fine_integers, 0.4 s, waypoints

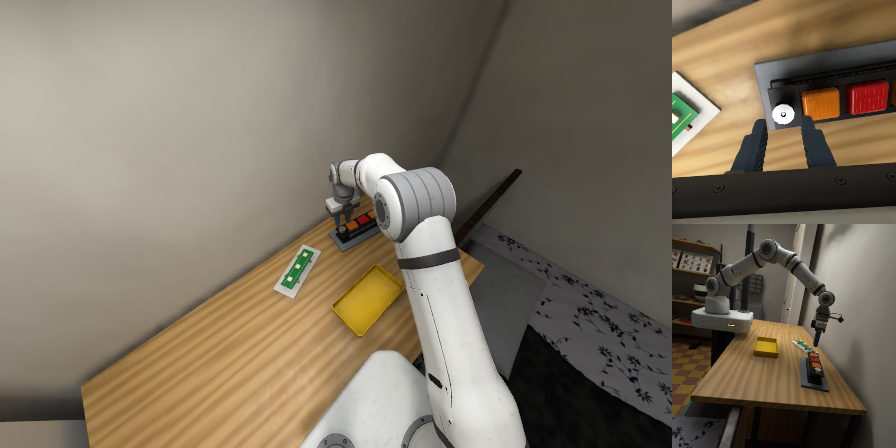R 385 574 995, 0 -1 -100, 96 -29 0, 33. Base. Head 45 50. Camera -21 205 1633, 46 45 -77, 71 -71 0
38509,57446,99482,25095,18712,-135,3284,0,0,0,7828,8711

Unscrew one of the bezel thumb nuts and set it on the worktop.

38444,57474,96237,25063,18771,-135,3284,18,0,-1,7823,8710
